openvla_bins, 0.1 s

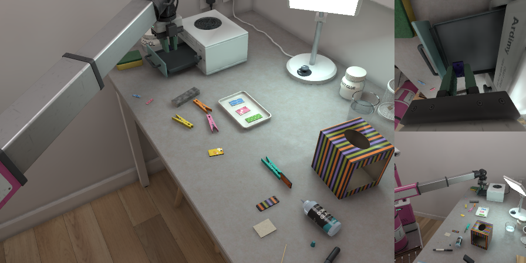R -95 -293 1193, 6 72 69, 87 -37 32, 19. Camera 690, -6 -72 -69

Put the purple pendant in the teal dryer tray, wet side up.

129 134 135 128 128 128 35
